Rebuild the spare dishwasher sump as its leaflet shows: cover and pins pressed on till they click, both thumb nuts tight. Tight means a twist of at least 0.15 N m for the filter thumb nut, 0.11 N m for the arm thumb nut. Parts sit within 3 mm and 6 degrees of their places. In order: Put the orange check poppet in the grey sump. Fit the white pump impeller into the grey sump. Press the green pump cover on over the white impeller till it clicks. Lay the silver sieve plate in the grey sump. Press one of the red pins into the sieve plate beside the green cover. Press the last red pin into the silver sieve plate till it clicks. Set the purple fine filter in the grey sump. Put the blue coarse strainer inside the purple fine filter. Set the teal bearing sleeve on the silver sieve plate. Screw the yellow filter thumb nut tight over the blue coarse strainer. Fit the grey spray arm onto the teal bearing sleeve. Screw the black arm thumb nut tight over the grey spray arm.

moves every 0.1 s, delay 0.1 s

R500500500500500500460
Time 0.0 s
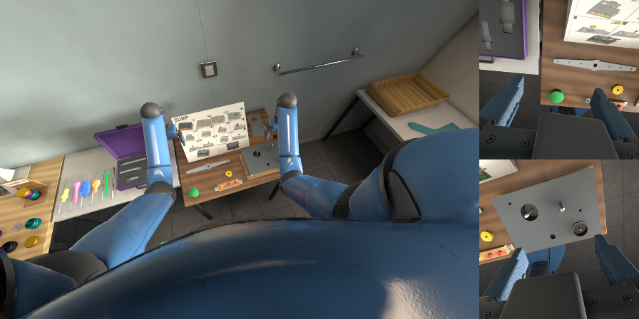C562 R547674375500600500598500522094e549641299 L417674362500600500598500522094e434634285

R495503496500498500460 L499498503500504500500
R487508491500494500460 L498495507500509501500
R475515484500488500500 L496491513499516502500
R465522476500483500460 L494488518499524503500
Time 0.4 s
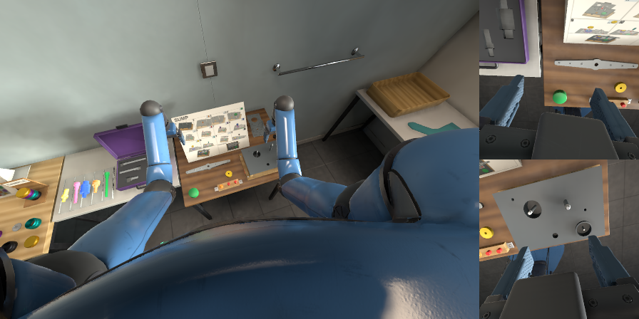C562 R543677372500600500596500528072e548642297 L417673364499600500599501512094e433633287

R459526473500481500465 L493486522500529503500
R457527471500480500500 L493486524500530503500
R457527471500479500500 L493485524500530504500
R457527471500479501500 L493485525501531504500
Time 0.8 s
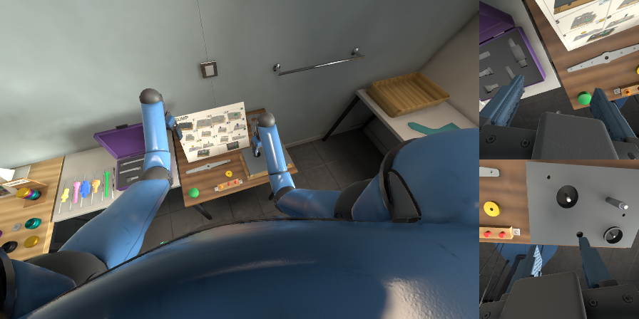C562 R525689360501600500583499556054e544646285 L414667374494600500595506469094e432626296

R457527471500479501500 L494485525501531503500
R457528471500480501500 L494485525502531503500
R457528471500480500500 L493485525502531503500
R457527471500479500500 L493485525502531503500
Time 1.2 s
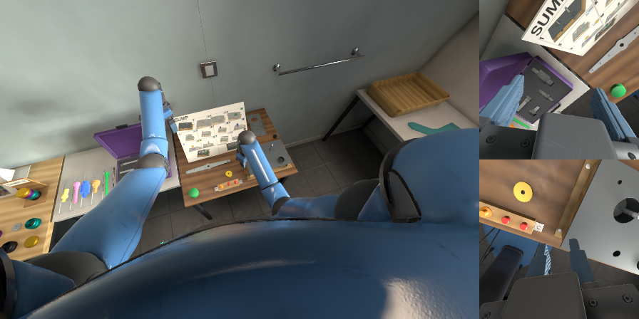C562 R505701347500600500561499579029e541649276 L411660385491599506569511428094e431617303

R457527471499479501500 L493484525503531502500
R456527471499479501500 L494485525503531502500
R458526472500480501500 L495486525503529502500
R461525474500482501500 L496486523504527501500
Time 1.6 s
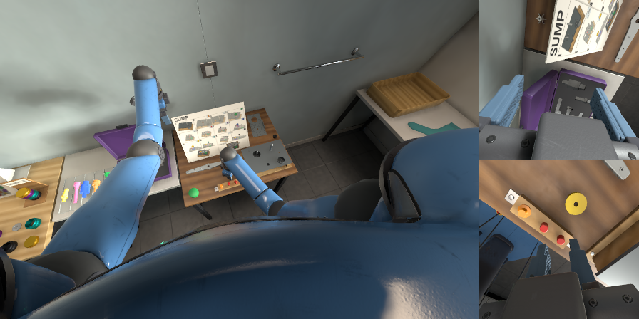C562 R486714334501600500532500595029e538649273 L408654397492599514528516405094e429607310

R468519479500486501500 L496489517503522501500
R478512486500490501500 L497493511502515501500
R489506494500495500500 L499496506501508500500
R497502498500498500500 L500498502
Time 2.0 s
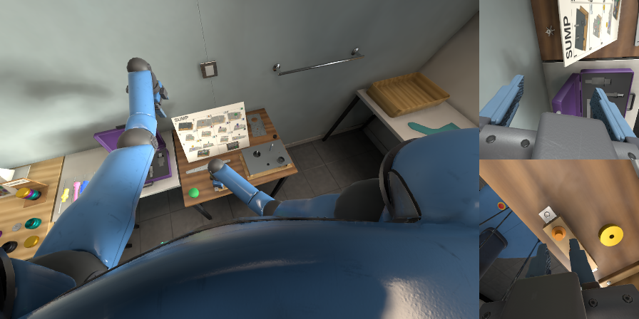C562 R474721326500600500513500599029e533648273 L407650403496598519499519402094e427599314

hold
hold
hold
hold
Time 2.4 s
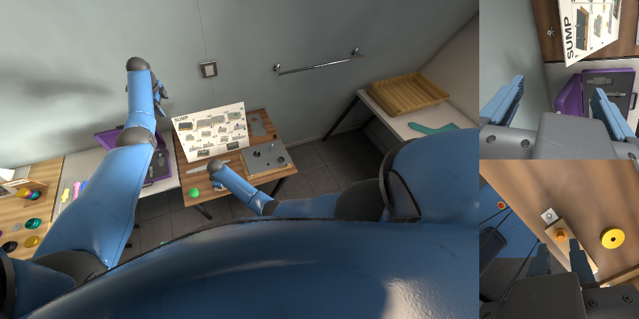C562 R474722326500600500513500599029e532648273 L406650404496598519499519402094e426598315

R498509501
R497518503
R498520503
R499517501
